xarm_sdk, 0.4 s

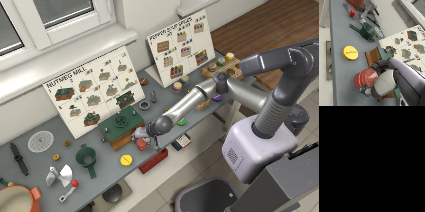R 343 301 54, 0 0 -100, 65 76 0, 40, tips 13 13 105, 20 66 105, 5 66 105, -8 34 52. Base. Camera -172 446 1019, 55 -25 -79, -41 -91 0
arm.set_servo_cartesian([343.4, 300.8, 53.7, 179.9, 0.3, 139.7])
arm.set_gripper_position(422)
arm.move_thumb(13.0, 12.9, 104.6)
arm.move_index(20.3, 65.6, 105.3)
arm.move_middle(5.1, 65.6, 105.3)
arm.move_ring(-8.1, 33.9, 51.9)
base.move(0.0, 0.0, 0.0)

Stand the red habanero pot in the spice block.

arm.set_servo_cartesian([368.1, 230.5, 110.6, 180.2, 0.3, 132.1])
arm.set_gripper_position(267)
arm.move_thumb(16.0, 51.4, 90.5)
arm.move_index(17.9, 45.1, 100.5)
arm.move_middle(4.8, 44.0, 98.3)
arm.move_ring(-8.1, 33.9, 48.6)
base.move(-0.1, -0.1, 0.0)
